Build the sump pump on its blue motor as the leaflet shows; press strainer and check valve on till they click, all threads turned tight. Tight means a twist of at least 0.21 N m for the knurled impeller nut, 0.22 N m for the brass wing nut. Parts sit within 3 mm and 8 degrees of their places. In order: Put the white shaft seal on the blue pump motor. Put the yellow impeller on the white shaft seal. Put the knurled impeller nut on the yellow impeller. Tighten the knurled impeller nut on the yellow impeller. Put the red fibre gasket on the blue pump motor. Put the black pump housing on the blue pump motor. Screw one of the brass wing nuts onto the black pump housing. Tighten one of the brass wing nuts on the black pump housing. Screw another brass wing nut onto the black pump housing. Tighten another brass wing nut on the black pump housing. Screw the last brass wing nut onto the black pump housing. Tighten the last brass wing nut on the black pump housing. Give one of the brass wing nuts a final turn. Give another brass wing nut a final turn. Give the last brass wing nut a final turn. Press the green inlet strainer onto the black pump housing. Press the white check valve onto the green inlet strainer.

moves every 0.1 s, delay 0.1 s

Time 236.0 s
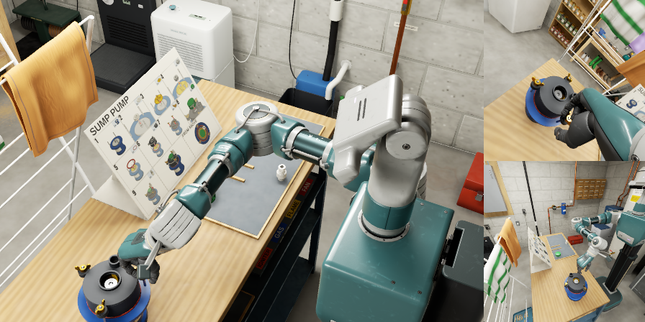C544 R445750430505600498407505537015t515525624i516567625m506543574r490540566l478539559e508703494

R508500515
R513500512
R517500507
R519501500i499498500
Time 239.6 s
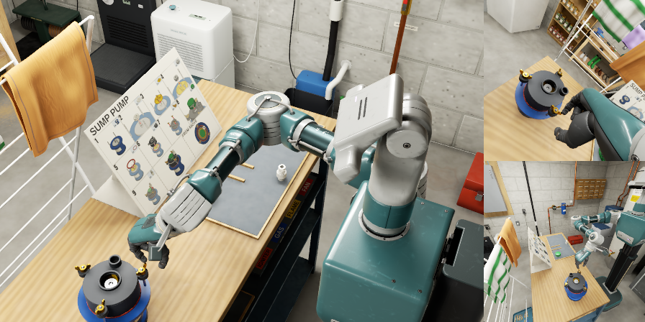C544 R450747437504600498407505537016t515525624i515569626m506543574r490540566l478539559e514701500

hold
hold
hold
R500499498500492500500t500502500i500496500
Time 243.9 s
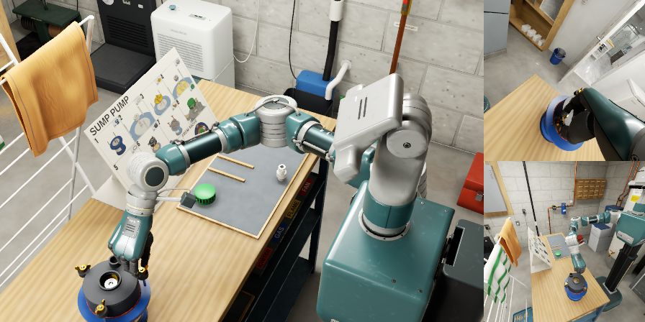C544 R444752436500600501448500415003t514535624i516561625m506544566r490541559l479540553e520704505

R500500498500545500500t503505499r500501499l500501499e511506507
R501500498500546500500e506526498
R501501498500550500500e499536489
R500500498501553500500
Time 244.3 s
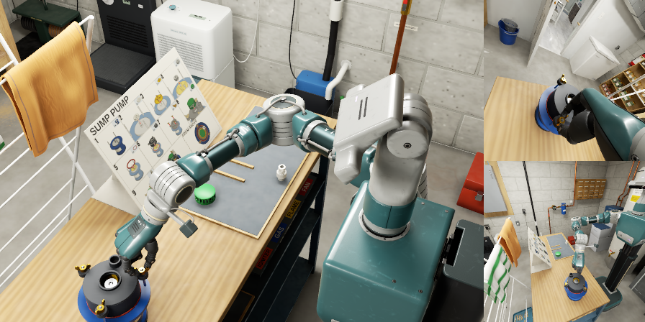C544 R444752436500600500411500454003t513535624i516561624m506545565r490542558l478541552e523707506

R500500498501547501500
R500500498501535501500
R500500499501520500500
hold
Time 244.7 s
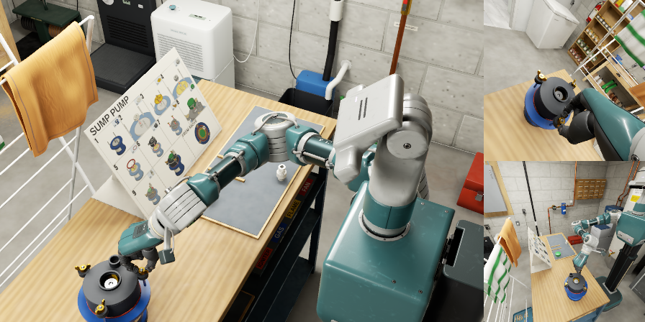C544 R444752435499600500400499509003t511534624i516561624m506545565r490542558l478541552e518715500

R501500500500502500500
R501500499500501500500
hold
hold
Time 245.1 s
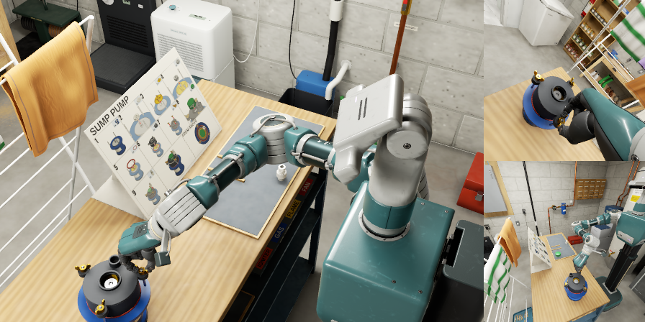C544 R443752436500600500401500513003t511534624i516561624m506545565r490542558l478541552e517715499

R501500499501508500500
R501500499501516500500
R501500499500520500500
R501500499500519500500
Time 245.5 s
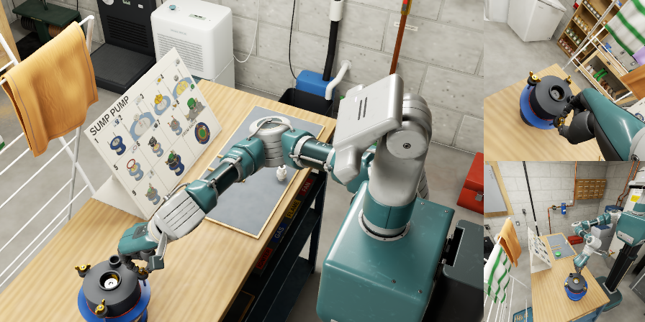C544 R443752435500600500403500526003t511534624i516561624m506545565r490542558l478541552e516716497

R501500499500513500500
R501500499501506500500
Rt505506499r499501499
hold
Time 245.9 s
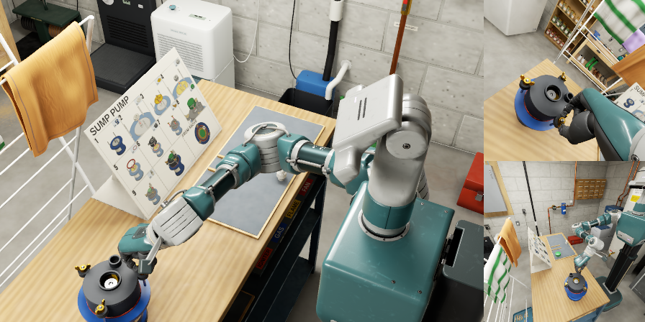C544 R443752435500600500408500539003t510535624i516561624m506545565r490542558l478541552e513717494

hold
R501500500500491500500t506505499i500495499m500500501r500500501
R501500500500480500500t506500500i500499500m500499503r500498503l501498502
R501500501500464500500t505495501i499503501m500499504r500498506l501497504
R501500500500454500500t504494501i499504501m500499508r500499504l500499504e523489525
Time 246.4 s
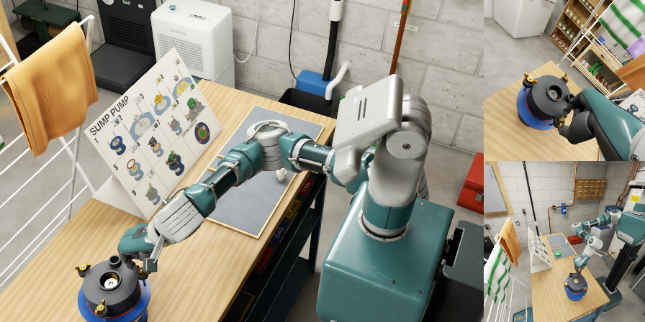C544 R443752436500600500404500528003t511534624i516561625m506544566r490542558l479541553e515717496

R501499500499457500500t503494501i499504501r500500503l500500503
R500499498499468500500t500497500i499504500m500500505r500500502l500500502
R499495497499482500500t500499500r500500502l501499502
R498491497500491500500r500500502l500500502
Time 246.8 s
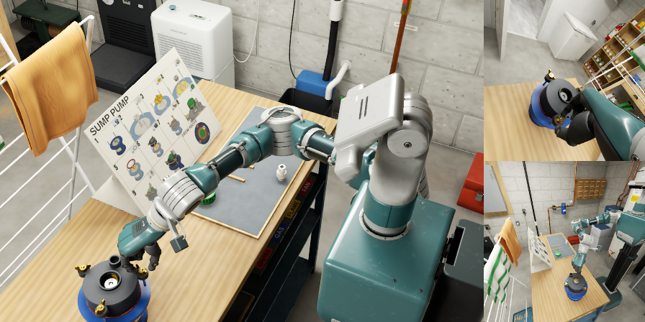C544 R444752436500600500404500471011t515528625i515566625m507543574r490540564l478539558e522713504

R493486499500494501500t500501500i500499500r500500502
R485485500500491500500l500500501
R473488501500485500500
R463494501500479500500i500499500
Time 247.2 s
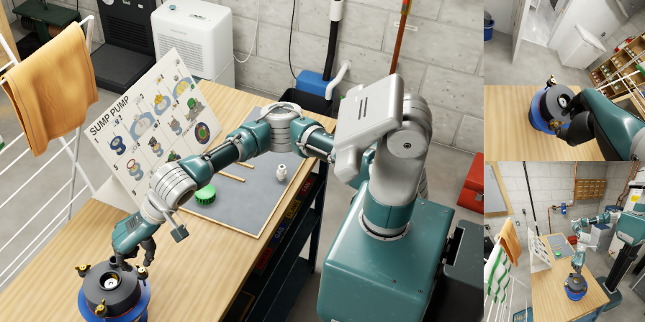C544 R440747436500600500408500460010t515529625i515566625m507543574r490540566l478539559e519709502

R457499500499475500500
R455500501500474500500
R457501501500475501500
R462502501500478501500
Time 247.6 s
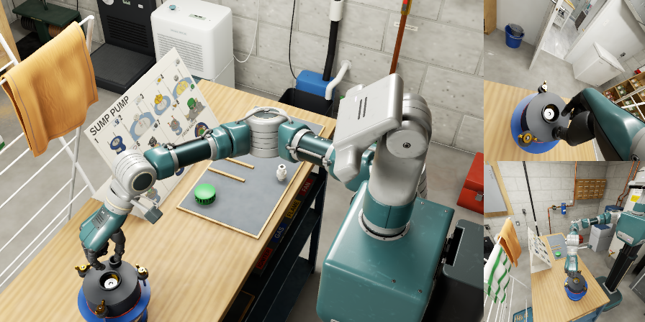C544 R422746437501600500426501432010t515529625i515565625m507543574r490540566l478539560e507708491

R472502500500483501500
R483501500500489501500
R493501500
hold
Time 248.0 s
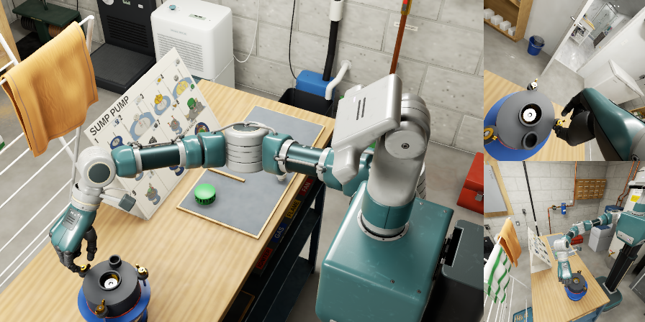C544 R411747437500600500442500419010t515529625i515565625m507543574r490540566l478539560e501707482

R501500499501500500500
R501500499
hold
hold
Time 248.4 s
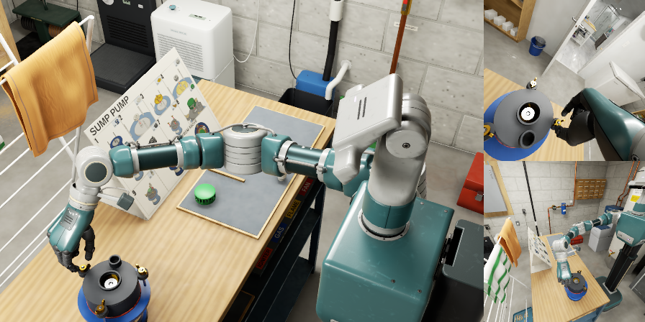C544 R411747438500600500442500418010t515529625i515565625m507543574r490540566l478539560e500707482

hold
R501501499
R501504499
R501508499
R501510499500499500500
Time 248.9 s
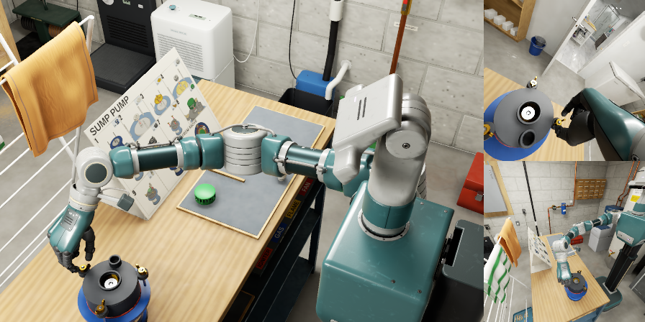C544 R411749438500600500442500418010t515529625i515565625m507543574r490540566l478539560e501708482

R501509499
R501507498t500503500i500497500
Rt500505500i501495500
hold
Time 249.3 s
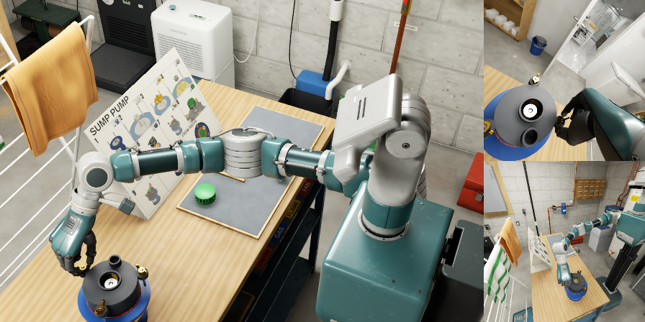C544 R411752438500600500443500418008t515530625i515563625m507543574r490540566l478539560e501709481

Rt500504499i501496499m500500499
Rt501507498i501493498m500500497r500500497l501501498
Rt500505499i500496499
R501499499500502500500i500496499m500500497r500500497l501500497
R501499499500510500500t501504499m500500497r500500497l500500498e502497506
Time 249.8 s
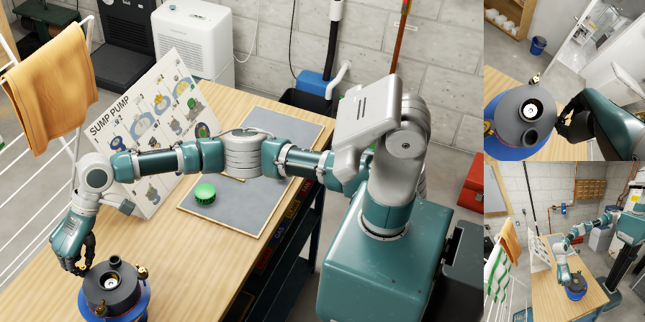C544 R411752438500600500443500418003t515534624i516560625m507543572r490540564l479540558e501709481

R500500499500520500500t502505499i501495499m500500497l500500498
R500499499501531500500m500500497r500501498l500501498
R501500499501540500500e509500513
R501500499501545501500t503505499i500496499r500501499
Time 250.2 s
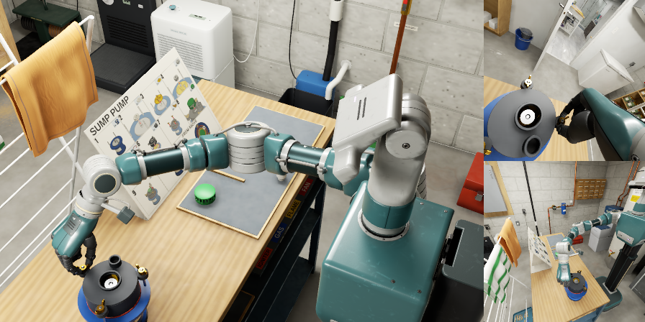C544 R411752438500600500425500434003t514534625i516561626m507544569r490541561l479540555e503708485

R501500498500547501500t502505499
R501499498500548500500
R500500498500552500500
R500500498501557500500t503504499m500500501
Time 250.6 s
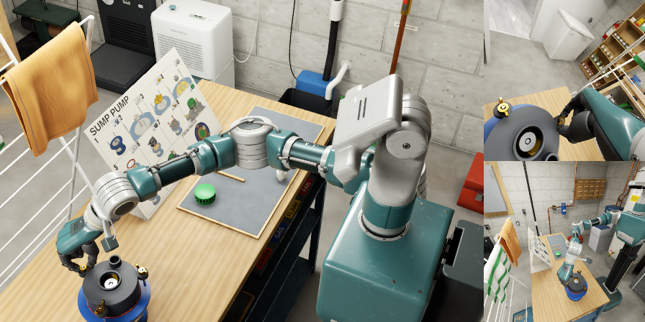C544 R411752437500600500400500498003t512534624i516562626m507544568r490541560l479540555e503708485

R501499498501559500500t503503499i500496499r500500501l500500501
R501499499501556500500m500500502e476497456
R501499499501545500500t504502500r500500502l501499502e480489462
R502499499501532500500t506506499i500494498r500500501l501499501e485483472
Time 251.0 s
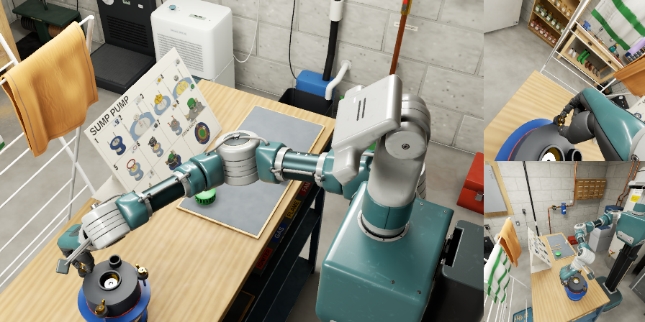C544 R410752437500600500427500568004t508533624i517561626m507543569r490541561l478540555e494706470

R503499500501518500500t509508499i500492498m500500499r500500499l500500499
Rt510508499m500500497r500501497
Rl500501498
Rt507506499i499493498
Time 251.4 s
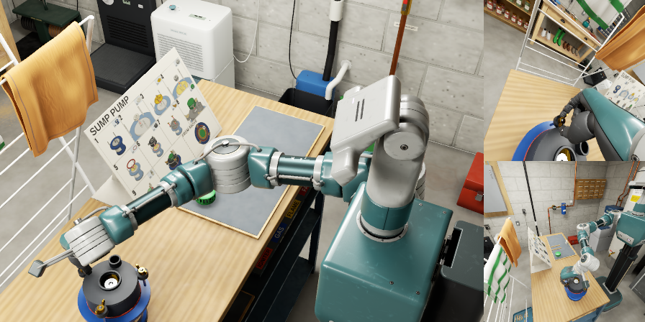C544 R410752437499600501443499582002t508535624i517561626m507544568r490542560l478540555e492704466

Rt507504499i499495498
Rm500500501r500499501l501500501
Rt507503500i500496499m500500502r500499502
R503499500499495499500t506502500i499496499
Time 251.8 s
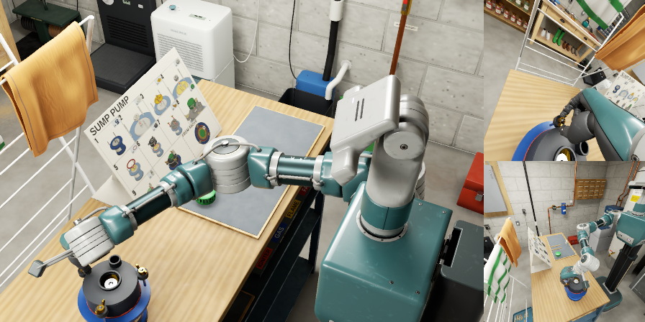C544 R410752437499600501443499582002t509535624i517561626m507544567r490542559l479541554e492704466

R503499500499486499500t507499500i499499499m500500502r500500502l500499502
R502499501499472499500t506495501i498503500m500499504r499501503l500499504e511499526
R502499501499457499500t506494501i499504500r499501503l500499504
R502499501499454500500t505494501i499504500m499499503r500500502e519498538
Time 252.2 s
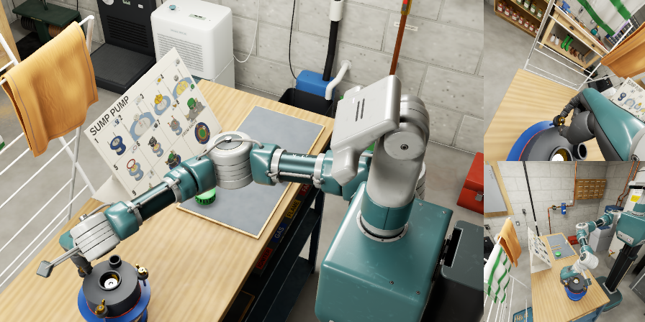C544 R411752437500600501429499570004t511533624i516562626m507543570r490541562l479540557e494704472

R501500500499461500500t502496500m499500502
R500497499499475500500t500499500i500501500m500501502r500499501
R500492497499487500500m500501501
R502487495500489501500t499501500i500499500r500499501
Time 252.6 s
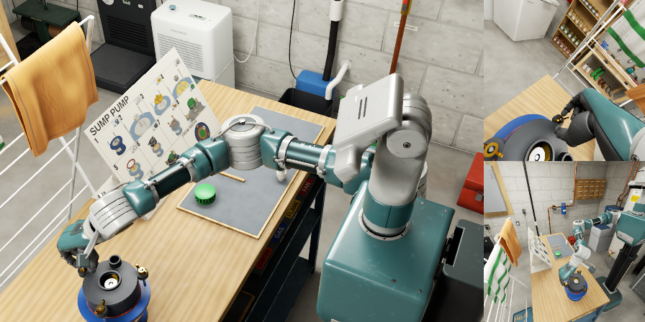C544 R411751438500600501403500524012t516528625i515566626m506543574r490541565l479539559e501703484

R504485492500483500500
R507488488500470500500
R510493483499457499500e508498512
R512497479499449500500e507502509
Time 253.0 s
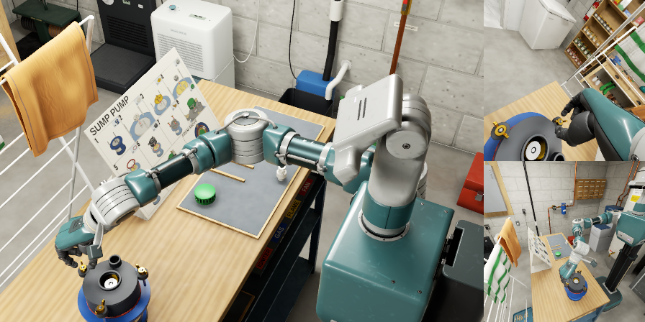C544 R413746434500600501400500494011t515528625i515565626m506543574r490540566l479539559e503701488

R512499479499448500500e501499502
R512500478499448500500e496501494
R511500478499448500500e489504484
R512500477499447500500
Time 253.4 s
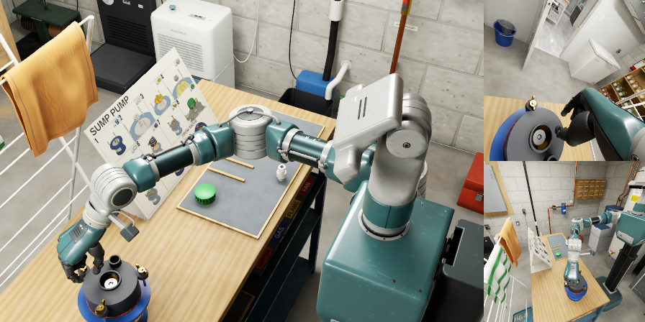C544 R417746428500600501422500437011t515528625i515565626m506543574r490540566l479539559e503701488

R513501477499446500500
R514501477500445500500
R513501477500446500500e474490448
R512501480500451500500e475478447
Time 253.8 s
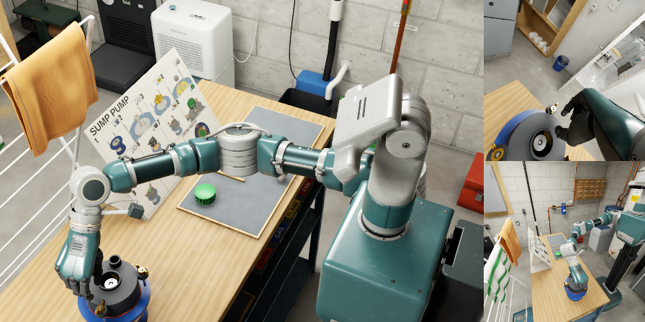C544 R422747418500600500493500400011t515528625i515565626m506543574r490540566l479539559e494703471

R508500486500464500500e482481454
R506500491500477500500e489491465
R504500496500489500500
hold
